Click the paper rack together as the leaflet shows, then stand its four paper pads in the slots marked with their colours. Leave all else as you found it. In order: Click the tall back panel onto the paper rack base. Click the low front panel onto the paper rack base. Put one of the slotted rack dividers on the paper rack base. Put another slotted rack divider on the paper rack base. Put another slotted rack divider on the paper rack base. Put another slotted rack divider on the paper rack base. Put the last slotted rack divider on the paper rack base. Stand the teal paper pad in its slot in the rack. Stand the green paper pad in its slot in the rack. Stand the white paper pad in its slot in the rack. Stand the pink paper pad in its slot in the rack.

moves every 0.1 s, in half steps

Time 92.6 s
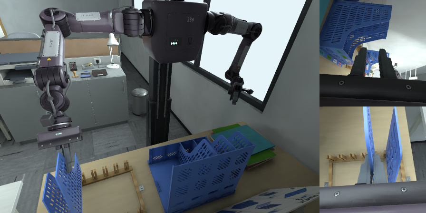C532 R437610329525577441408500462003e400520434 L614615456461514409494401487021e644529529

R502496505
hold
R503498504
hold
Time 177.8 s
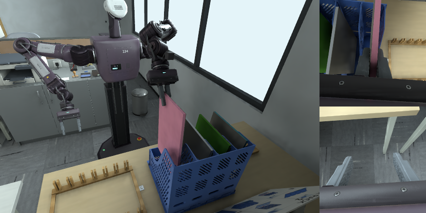C532 R385660429526577441409500459070e311562500 L512580382519577439405498468010e513530498

L503494506497500501500
hold
hold
L506516501499500502500
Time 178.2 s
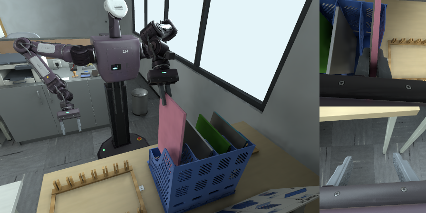C532 R385660429526577441409500459070e311562500 L512580382519577439405498468010e513530498

L514542499501500503500
L524568498503500504500
L528582495503498506500
L525586496502498508500
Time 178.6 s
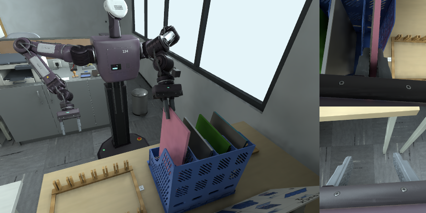C532 R385660429526577441409500459070e311562500 L516594380516579441406495467010e517537496

L523582497502500505500
L519576499502500505500
L513566501502500505500
L508546502
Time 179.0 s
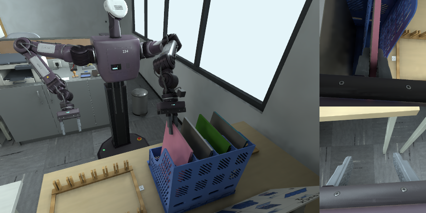C532 R385660429526577441409500459070e311562500 L521613379512582443406491467010e520547493

L503528504502500501514
L500512504
hold
hold
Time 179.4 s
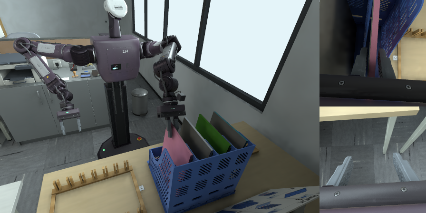C532 R385660429526577441409500459070e311562500 L521616379512582444406491467024e520549492

hold
hold
hold
hold
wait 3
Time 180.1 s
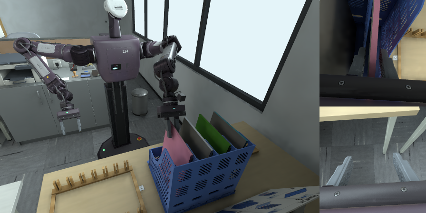C532 R385660429526577441409500459070e311562500 L521616379512582444406491467024e520549492

hold
L500498504
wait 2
L498482515e503482511
L496464528
L494444540
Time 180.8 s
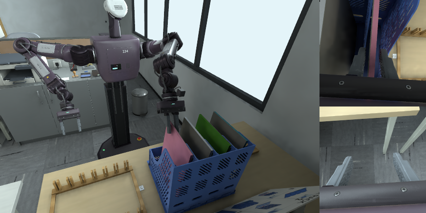C532 R385660429526577441409500459070e311562500 L520613381512582444406491467024e522545495

L492438548500500500540
L492446551500500500540
L495462554500500500540
L496474569500500500540
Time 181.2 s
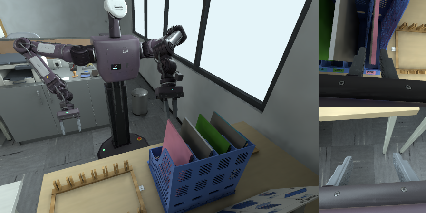C532 R385660429526577441409500459070e311562500 L518601394512582444406491467031e528537504

L496480585499500502540
L496482597499500502532
L496482597
L497486579e525486553
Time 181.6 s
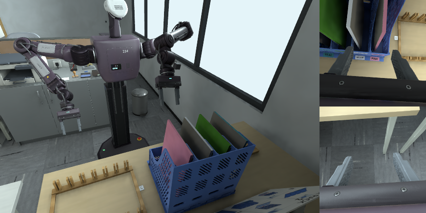C532 R385660429526577441409500459070e311562500 L518597411512581443406490467066e539533519

L497492555
L498496529
hold
hold
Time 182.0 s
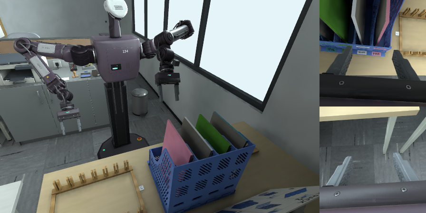C532 R385660429526577441409500459070e311562500 L517596418512581443406490467070e541532525

hold
hold
hold
hold
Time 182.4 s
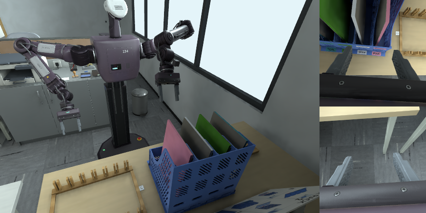C532 R385660429526577441409500459070e311562500 L517596418512581443406490467070e541531524

hold
hold
hold
hold
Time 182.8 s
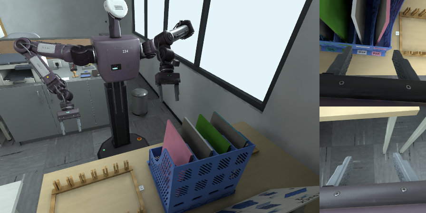C532 R385660429526577441409500459070e311562500 L517596418512582443406490467070e541531524

hold
hold
hold
hold
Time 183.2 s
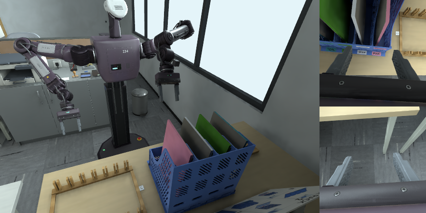C532 R385660429526577441409500459070e311562500 L517596418512582443406490467070e541531524

done
